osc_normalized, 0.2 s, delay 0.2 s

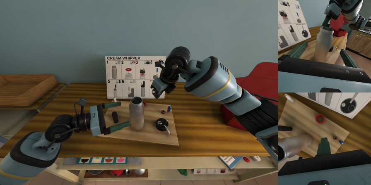R 563 -93 157, 25 17 -95, 59 -80 2, 0. L 462 73 146, 41 -90 -13, -91 -41 0, 110. Base. Head 0 38. Camera 201 0 461, 79 0 -62, 0 -100 0

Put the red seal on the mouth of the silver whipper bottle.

[0.141, 0.123, -0.143, -0.051, 0.127, -0.117, 1.00, 0.000, 0.000, 0.000, 0.000, 0.000, 0.000, -1.00, 0.000, 0.000, 0.000, 0.000, 0.000]
